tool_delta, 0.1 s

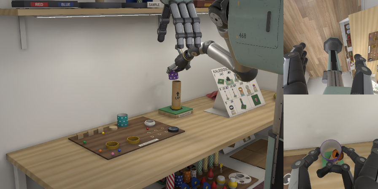R 183 360 1957, -41 60 69, 79 -15 60, 53, tips 0 -36 145, 23 104 128, 0 35 147, -23 -22 98. L 82 82 875, 0 100 0, -39 0 92, 126, tips 0 76 145, 23 -74 147, 0 -74 147, -23 -74 147. Base. Camera 634, 0 25 97, 100 0 0

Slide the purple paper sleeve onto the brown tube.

R492520509500499499485t500502500i500500500m500497500r500500500 L500500500 B500500500
